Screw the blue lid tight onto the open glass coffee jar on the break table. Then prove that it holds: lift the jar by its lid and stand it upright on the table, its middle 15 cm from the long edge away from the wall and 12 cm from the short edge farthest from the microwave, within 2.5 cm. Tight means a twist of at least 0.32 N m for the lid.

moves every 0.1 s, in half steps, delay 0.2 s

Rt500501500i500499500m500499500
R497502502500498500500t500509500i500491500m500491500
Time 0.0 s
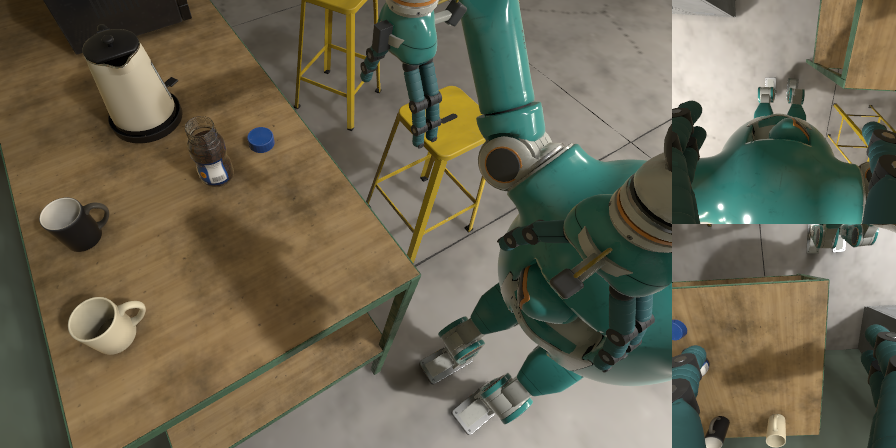C559 R524606364500600499552499414126t500425646i512574647m488574647e557584420 L560605291500600499449501586126t500575645i512426647m488426647e600577235

R493504504500494500500t500512500i500488500m500488500
R484508508502486499500t500511500i500489500m500489500
R474512512502478496500t500508499i500490499m500490499e489504498
R465516516502472496500t500507500i500491500m500491500e489504498
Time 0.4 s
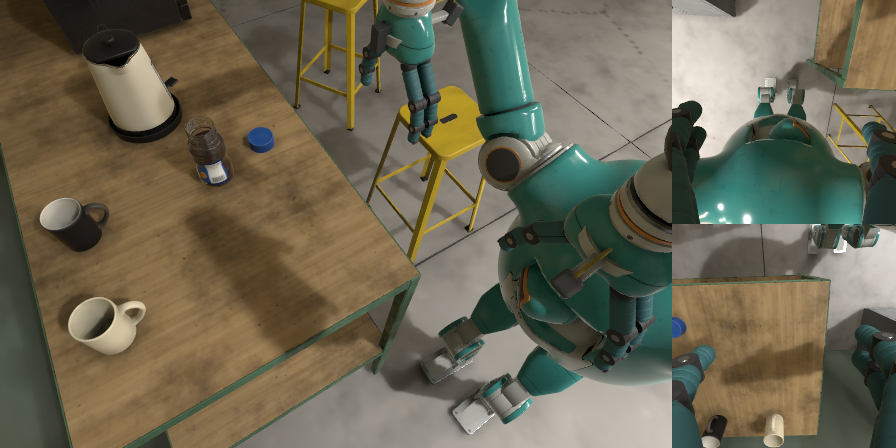C559 R521607365501600500558499419107t500437646i512561647m488561647e556585420 L560605291500600499449501586126t500575645i512426647m488426647e600577235

R458520520503466498500t500506500i500496500m500496500e484506498
R456522521505464497500t500503500e482506497
R456522521505464497500t500504501i500492500m500492500e481506496
R456520521503462498500t500499500i500498500m500498500e481506496
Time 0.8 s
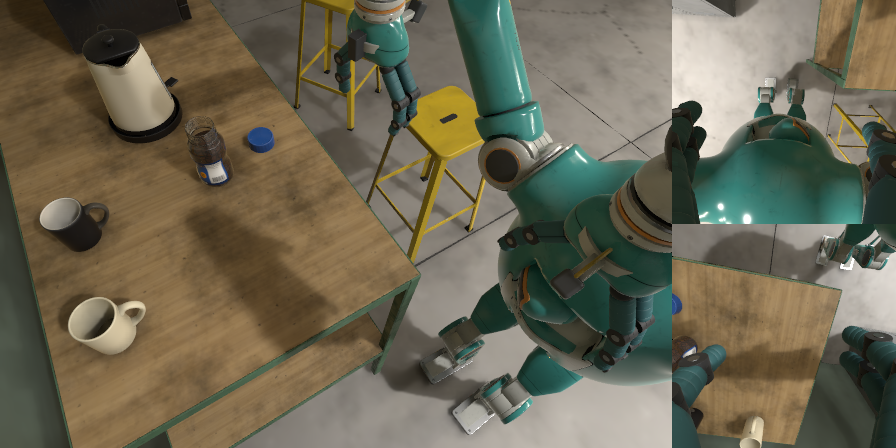C559 R512611369504600503577499436095t500444646i512555647m488555647e553586420 L560605291500600499449501586126t500575645i512426647m488426647e600577235

R456520521503462498500t500501500e481508496
R456520521506464498500t500514500i500491500m500491500
R456522521506464498500t500502500i500501500m500501500
R456520521504462500500t500506500i500496500m500496500
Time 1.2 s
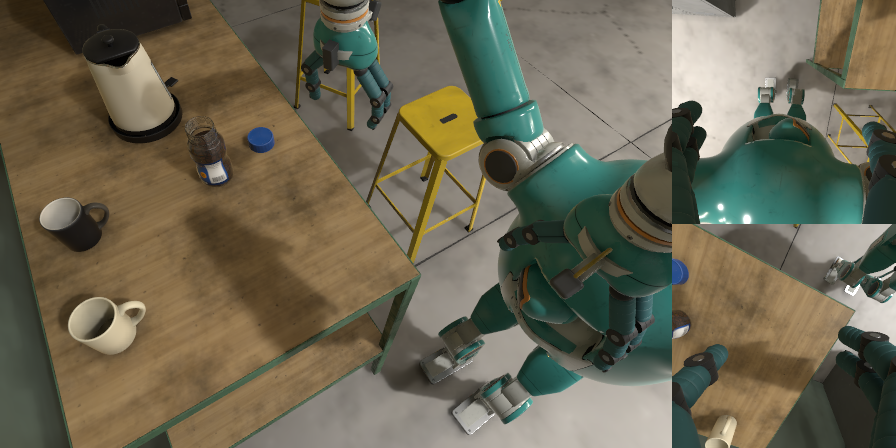C559 R504615374504600507590499456087t500447646i512551647m488551647e548588419 L560605291500600499449501586126t500575645i512426647m488426647e600577235

R456520521504462500500t500494499i500505500m500505500
R456520521504464500500
R456520521506464498500
R456522521506462501500e494496490
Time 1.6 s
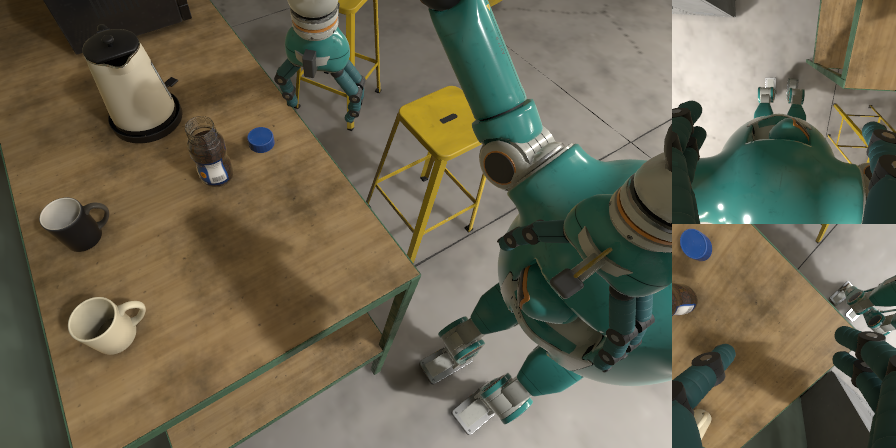C559 R494620378503599511599499483086t500447646i512551647m488551647e544590418 L560605291500600499449501586126t500575645i512426647m488426647e600577235

R456522521506462501500
R456518521506464501500
R456520521506464501500
R456522521506462501500
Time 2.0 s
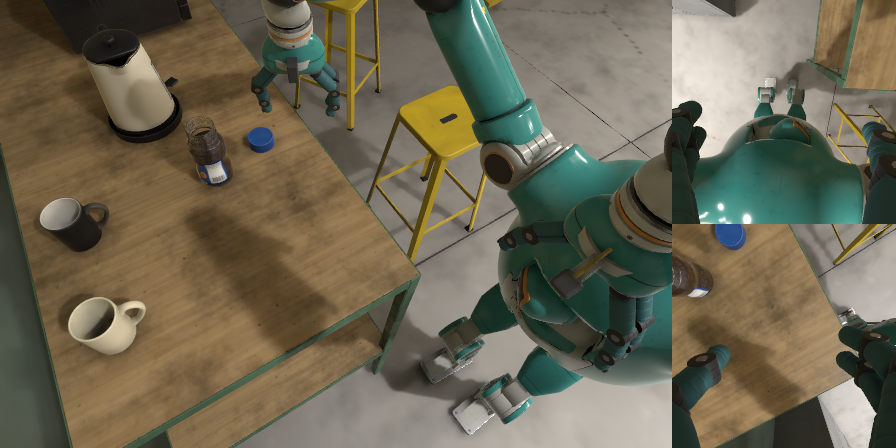C559 R484624383499599515599499511089t500446645i512552647m488552647e542591416 L561605291500600499449501586126t500575645i512426647m488426647e600577235

R456522521506462501500
R456520521504462502500
R458520520504464502500
R456520521504464502500
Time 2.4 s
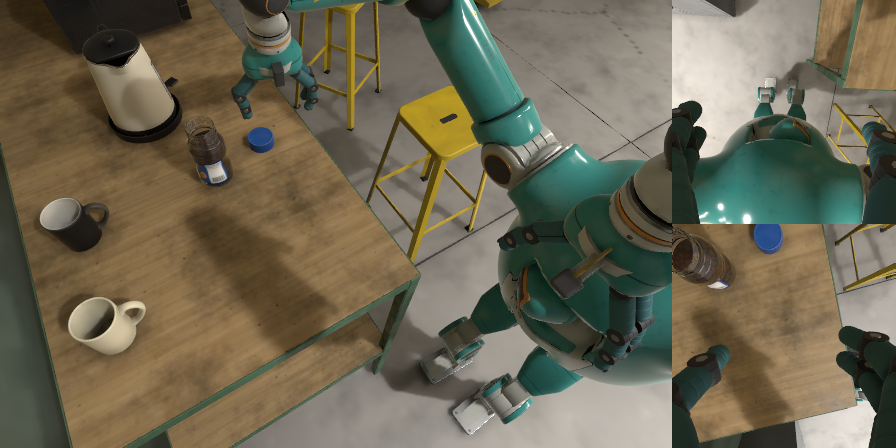C559 R474629387493598517592499539089t500446645i512552647m488552647e539593416 L560605291500600499449501586126t500575645i512426647m488426647e600577235

R456520521505462504500
R457522523505462504500
R457522523504464502500
R457520523504464502500
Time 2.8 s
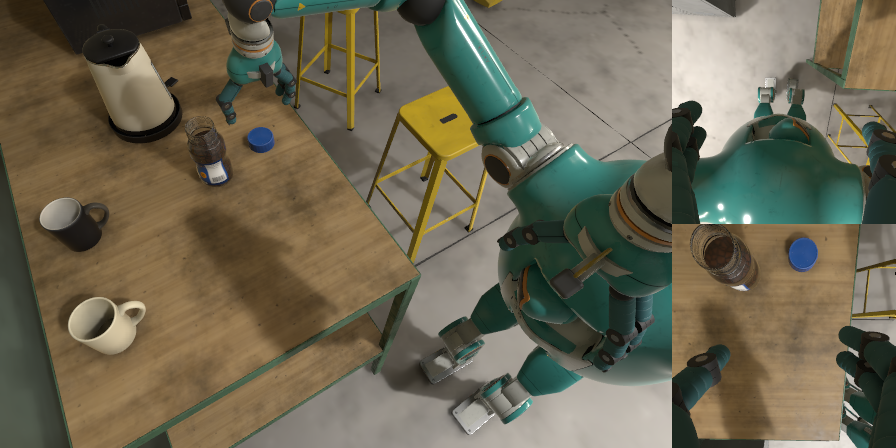C559 R463634393486597517576499565089t500446645i512552647m488552647e536596416 L560605291500600499449501586126t500575645i512426647m488426647e600577235

R456520521503462505500
R456520521503462505500
R457522523503464505500
R456522521503464505500
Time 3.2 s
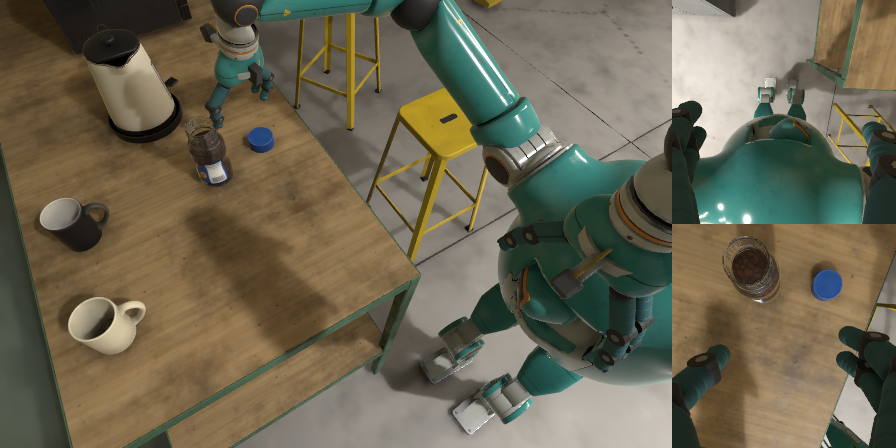C559 R455638397479597515557500582089t500446645i512552647m488552647e534598416 L560605291500600499449501586126t500575645i512426647m488426647e600577235

R456520521502462503500
R461518520502464503500
R464516518500470504500
R474514515500478504500
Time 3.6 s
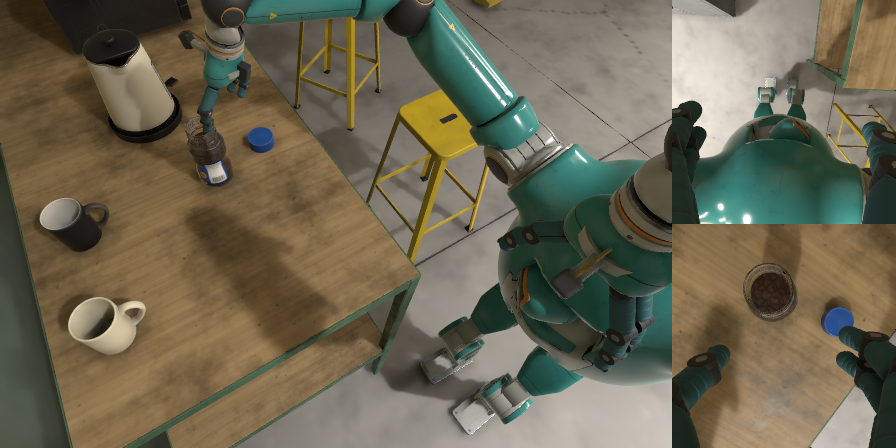C559 R444643402472596509530500595089t500446645i512552647m488552647e532601416 L560605291500600499449501586126t500575645i512426647m488426647e600577235

R482508509502486503500
R491504504501492502500
hold
hold
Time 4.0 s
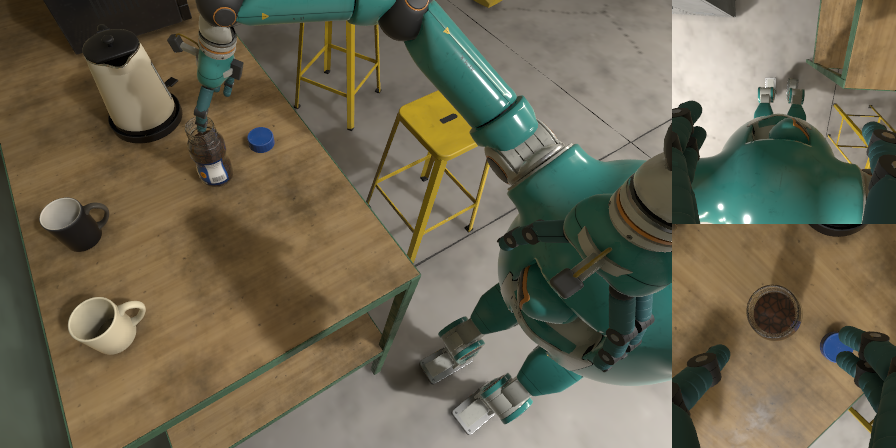C559 R441645403470595507521500598089t500446645i512552647m488552647e530602416 L560605291500600499449501586126t500575645i512426647m488426647e600577235

Rt500502500
R493506500t500508500i500496500m500496500
R483514496t500507500
R475528495t500504500
R468542494i500496500m500496500
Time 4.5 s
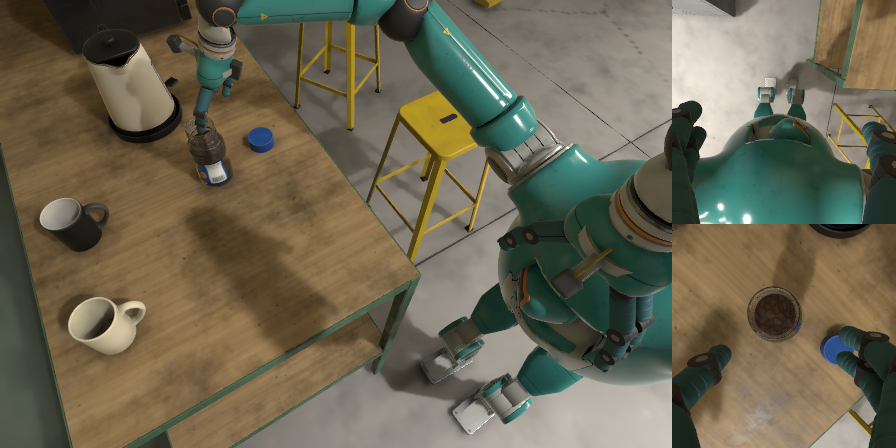C559 R440646403470595507521500598084t500450645i512551647m488551647e529602414 L561605291500600499449501586126t500575645i512426647m488426647e600577235

R470546498498498501500i500496500m500496500
R477542498t500501500
R486532500
R491522501t500509500i500493500m500493500
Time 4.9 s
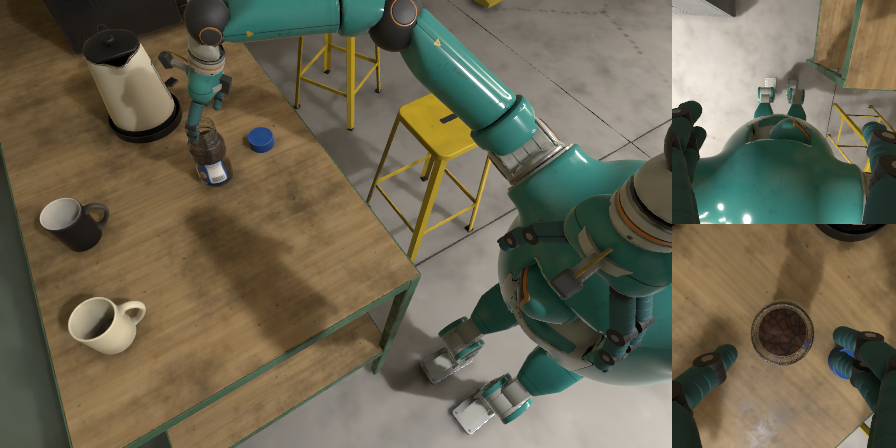C559 R434655402470595506521500598077t500452645i512546647m488546647e525604409 L560605290500600499449501586126t500575645i512426647m488426647e600577235

Rt500501500i500498500m500498500
R500504500t500508499i500493499m500493499
Rt500497500i500503500m500503500
hold
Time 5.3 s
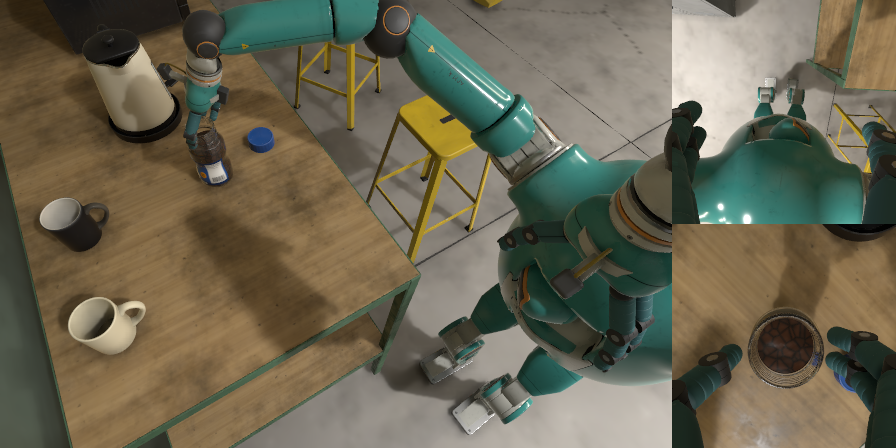C559 R432659402469595506521501598068t500457645i512542647m488542647e524605408 L560605291500600499449501586126t500575645i512426647m488426647e600577235

hold
hold
Rt500506500i500495500m500495500
Rt500512500i500489500m500489500
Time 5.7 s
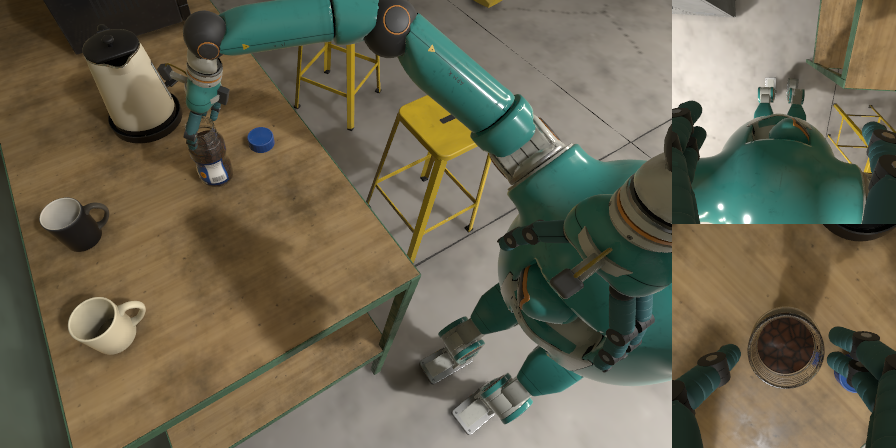C559 R432659402469595506521501598073t500455646i512545647m488545647e524605408 L560605291500600499449501586126t500575645i512426647m488426647e600577235

Rt500512500i500489500m500489500
Rt500501500i500499500m500499500
Rt500509498i500493498m500493498
Rt500521495i500484497m500485497
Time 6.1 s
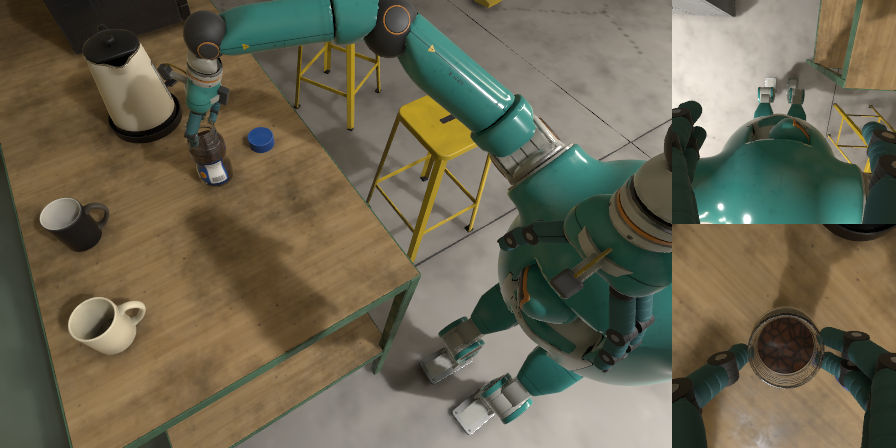C559 R432659402469595506521501598053t500465645i512536646m488535646e524605408 L560605291500600499449501586126t500575645i512426647m488426647e600577235

Rt500532490i500475494m500475494
hold
Rt500529491
Rt500526492i500479495m500480495
Rt500524493i500481496m500482496
Rt500522494i500482497m500483497
Rt500521494i500483497m500484497
R500496500t500520495
R502488499i500484497
R507478493m500485497
R523468480
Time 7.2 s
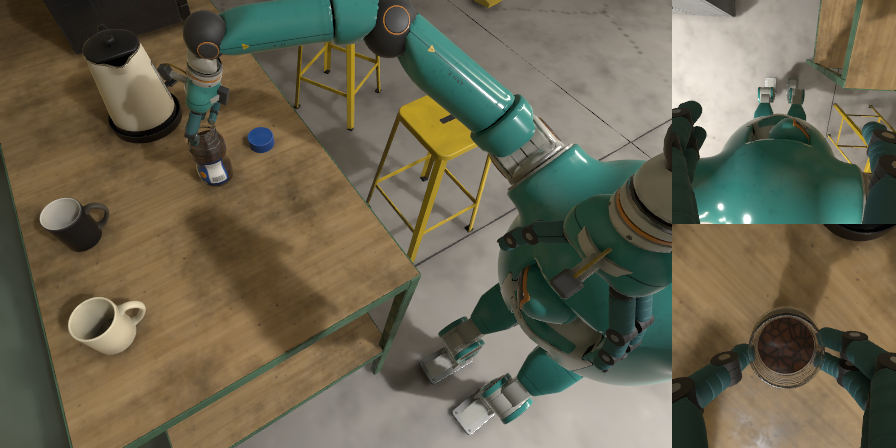C559 R432658402470595506521501598051t500466645i512535647m488534646e524605408 L560605291500600499449501586126t500575645i512426647m488426647e600577235

R540468470500498500500
R554476458500494500500
R560488449502490499500
R562496446500488500500e523520550
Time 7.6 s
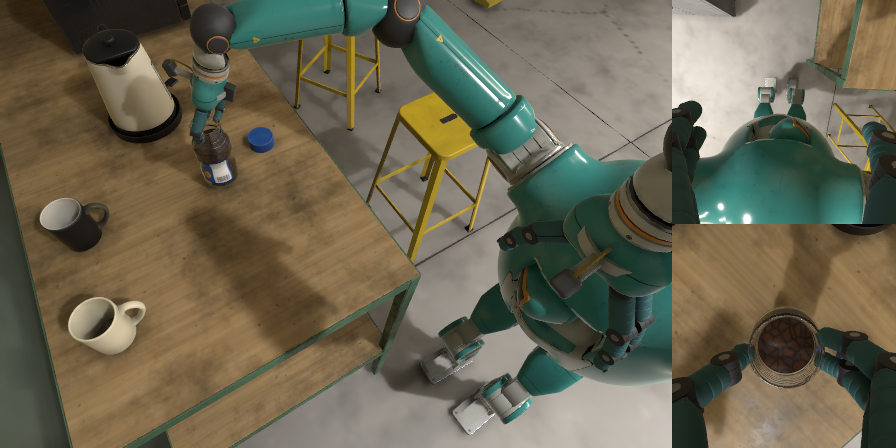C559 R442652395469595505518500598051t500466645i512535647m488534646e530603415 L560605291500600499449501586126t500575645i512426647m488426647e600577235

R565498446499488498500e515536550
R565498449499488498500e509536540
R565496449500488500500
R565496446500486500500
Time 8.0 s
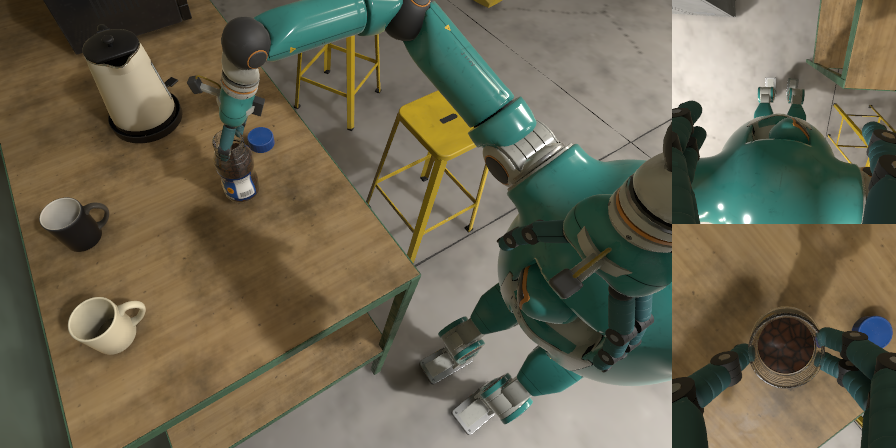C559 R454652385469595503510500600051t500466645i512535647m488534646e533609425 L560605291500600499449501586126t500575645i512426647m488426647e600577235

R564498447501488497500
R563502450501490497500
R558508453499492498500
R542518468499494498500
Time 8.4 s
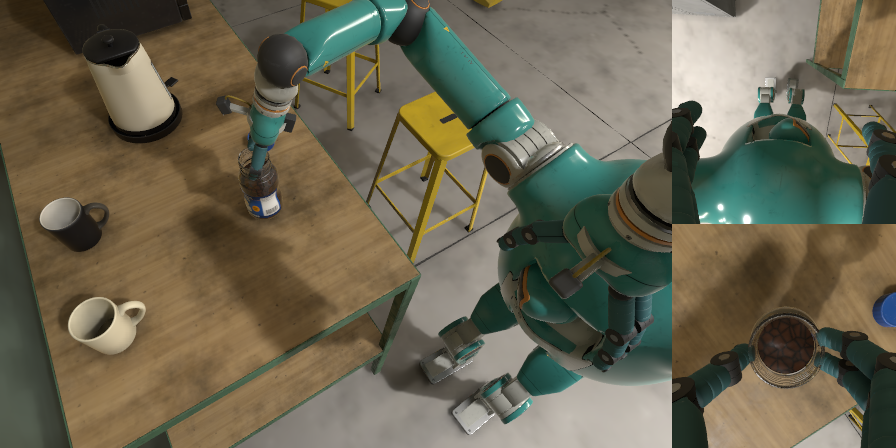C559 R468653374469595501501499600051t500466645i512535647m488534646e534614429 L560605291500600499449501586126t500575645i512426647m488426647e600577235

R522526483
R509524492
R503516498
R502506499
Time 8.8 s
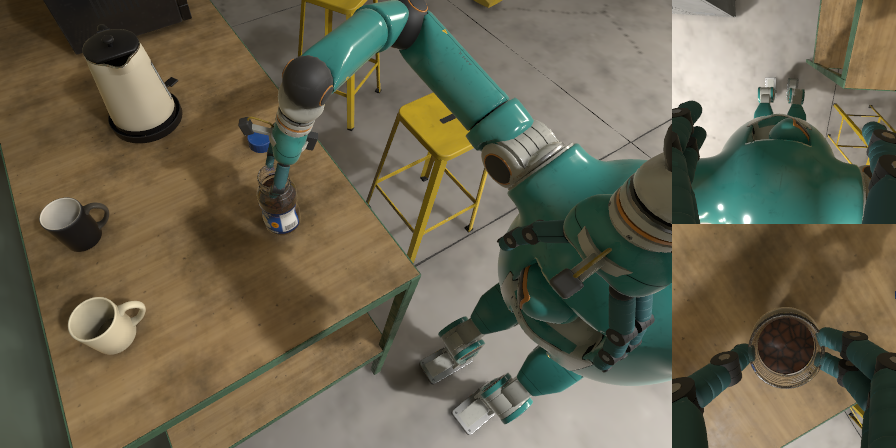C559 R474658369469595500499500600051t500466645i512535647m488534646e533616430 L560605291500600499449501586126t500575645i512426647m488426647e600577235

R500504500500500500500
hold
hold
Rt500514497i500489498m500489498 L494506506499502503500t500495500i500505500m500505500
Rt500504500i500497500m500497500 L489514512500504507500t500488500i500512500m500512500
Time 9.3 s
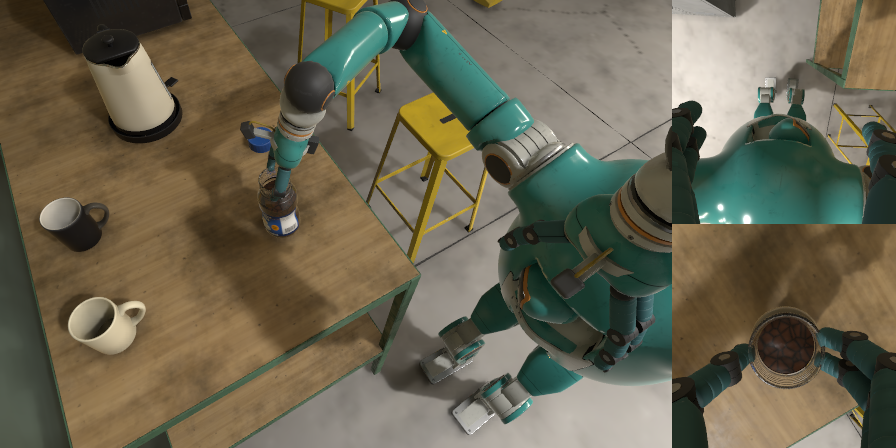C559 R474658369469595500499500600051t500466645i512535647m488534646e533617430 L561605291500600499449501586126t500575645i512426647m488426647e600577235

Rt500499500i500501500m500501500 L480526525497508514500t500488500i500512500m500512500
R500502500t500498500i500502500m500502500 L468536535497510521500t500493501i500501500m500501500
R499496503t500497500i500503500m500503500 L458548546498514527500t500489502i500508502m500508502
R498486501t500495500i500504500m500504500 L454556551498516530500t500501500i500503500m500503500
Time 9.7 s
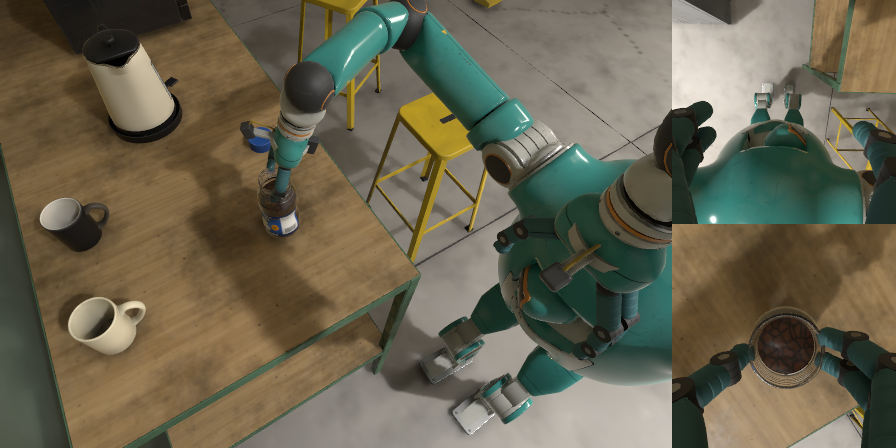C559 R474658369469595500499500600054t500465646i512537647m488536647e533617430 L557609294493600498453498588109t500564646i512438647m488438647e598578236

R500470500t500486500i500512500m500512500 L454556554496516531500t500501498i500503499m500503499
R499456503t500482500i500515500m500515500 L454558554496516534500t500503499i500498499m500498499
R496446517501498497500t500486500i500512500 L454558554497516533500t500487501i500509501m500509501
R492444531501496494500t500494500 L453558552497516533500t500499500i500500499m500500499
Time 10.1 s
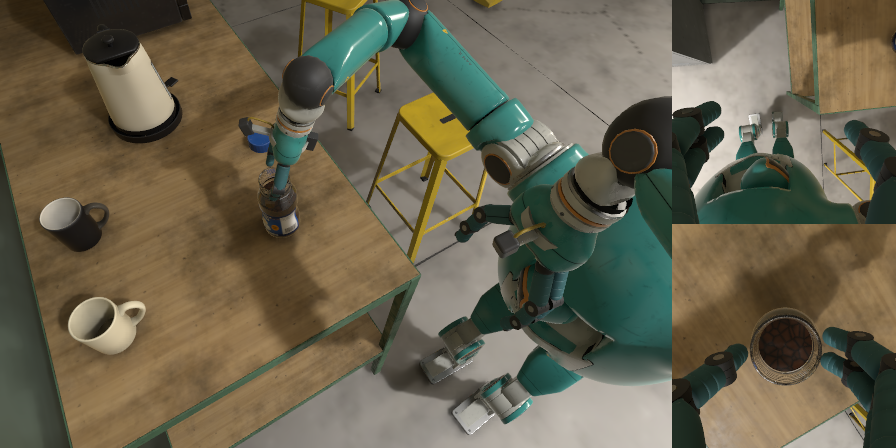C559 R474654369469595500498500600071t500456646i512544647m488543647e534614429 L547621306470596498465491593105t500562646i512440647m488440647e593580240

R486460552500494493500 L453560552497516533500t500493500i500506500m500506500e479508526
R482484571501494490500 L453560552497516533500t500506499i500496499m500496499
R480504580501492490500 L451558553497516533500
R479516578501492490500 L451558553497516533500t500505499
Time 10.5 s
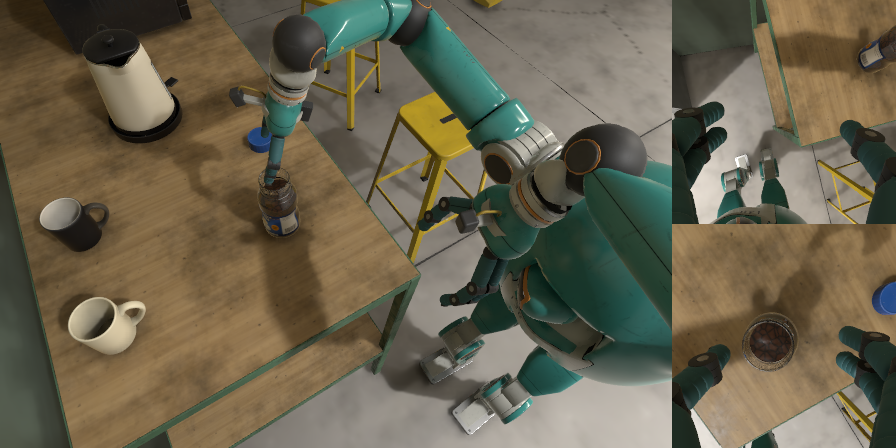C559 R472644378473596499495500600089t500446646i512553647m488552647e533618430 L536634317448586501479486597095t500556646i512444647m488444647e588582246

R481528574502492489500 L451560550497518533500
R483536573502492489500 L451560550496518534500
R483542570503492491500e502528511 L450560551496516534500
R484546567503492491500e510518512 L450562551497516533500
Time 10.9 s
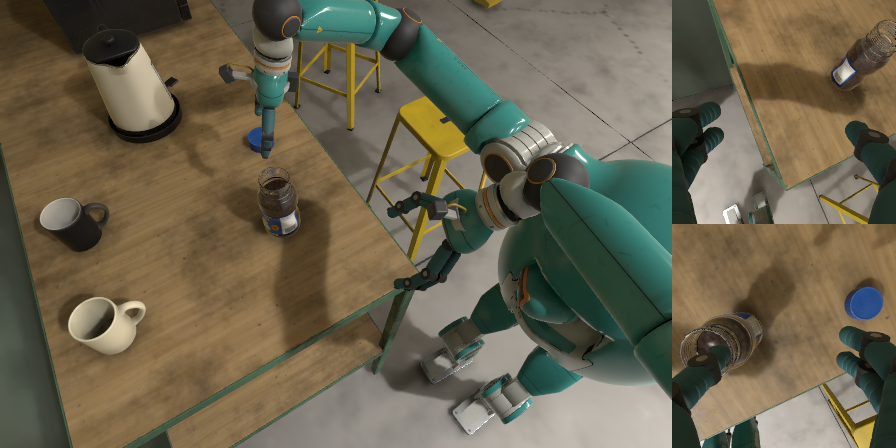C559 R467649397482598497488501599089t500446646i512553647m488552647e532628433 L524648331428569509498486599103t500561645i512441647m488441647e580587255

R485548565503492491500e508506509 L449560550497516533500
R483552563502492489500e506502506 L449560550496516534500
R482554561503492491500e505502504 L449560550496516534500
R484554560502492492500 L447560551497516533500
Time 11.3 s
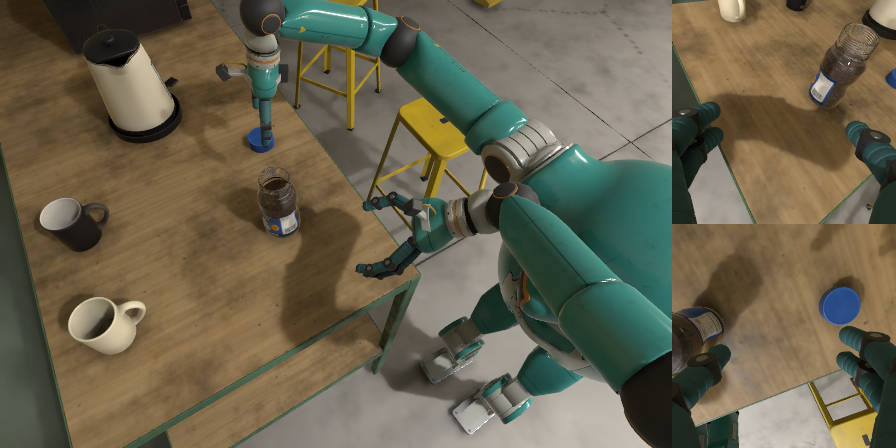C559 R464658410489599498482500598089t500446646i512553647m488552647e534631436 L514659341416552516511489599103t500561645i512441647m488441647e571597266

R486552559502492492500 L447560551497516533500
R486550556503492491500e501500497 L447562551497516533500e474578552
R487542546503494493500e495486492 L449556547498514527500e491558563
R489532535501494494500e494480490 L455544541499508520500e505520582
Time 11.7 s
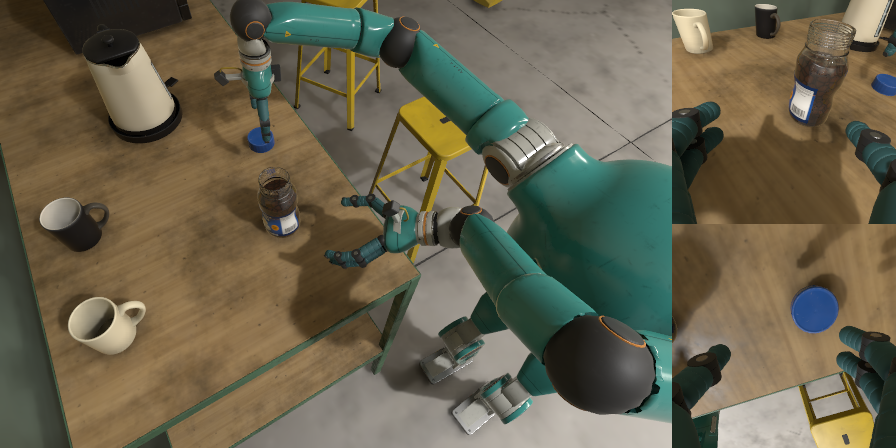C559 R460672425497600499476500597089t500446646i512553647m488552647e534631435 L502674355408529527527496596103t500561645i512441647m488441647e565614277

R496522527502496496500 L468530528498504511500e514504574
R495510515502498499500 L480514517499502506500e510498548
R497506507e498494497 L490506506501500502500e506502520
hold
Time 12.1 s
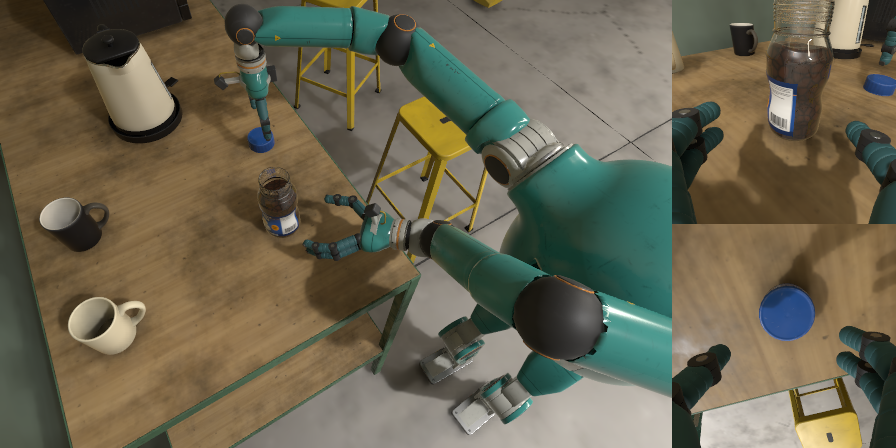C559 R459677430500600500473500596089t500446646i512553647m488552647e532629434 L496681362407521531532500595103t500561645i512441647m488441647e567617292

hold
hold
R497504499t500506500i500497500m500496500 L492504505t500494500i500504500m500504500
R493512497i500496500m500495500 L483510511i500505500m500505500
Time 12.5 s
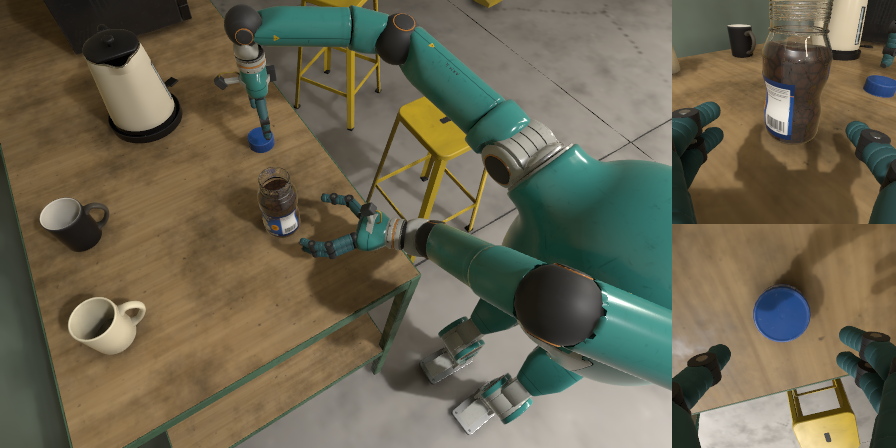C559 R459677431500600500473500596089t500446646i512553647m488552647e533628433 L495682362407521531532500595103t500561645i512441647m488441647e567617292

R490522495i500496500m500495500 L470518519i500505500m500505500
R488532493t500498500i500501500m500499500 L458520527i500504500m500504500
R490542495t500504500i500496500m500495500 L450520530t500499500
R490546495t500499500i500497500m500499500 L445514529i500503500m500503500
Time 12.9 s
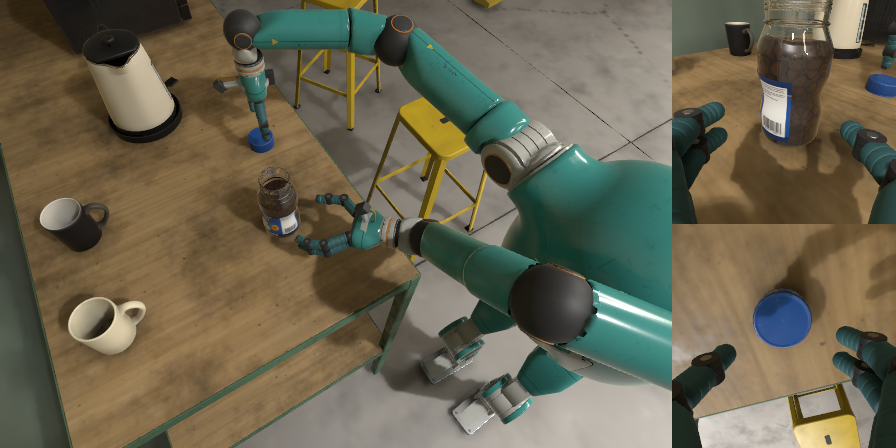C559 R457681430500600500473500596080t500451646i512550647m488548647e531630433 L489685366407521531532500595093t500555645i512446647m488446647e566624296

R493538497t500504500i500495500m500495500 L447510525t500492501i500508501m500508501
R497530499t500512499i500490500m500490500 L455506519t500499500i500502500m500502500
R500524500t500500499i500500499m500501500 L468502513i500498500m500498500e501540509
R500516500t500497500i500502500 L478502507e497536492
